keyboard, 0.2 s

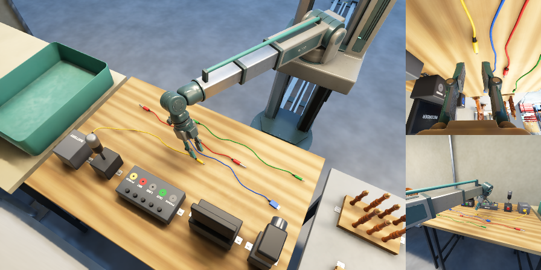R -35 874 524, 31 91 -27, 67 0 74, 28. Base. Camera 954, -1 83 56, 100 1 0

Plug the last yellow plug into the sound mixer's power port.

> d3 f6 s1 q2
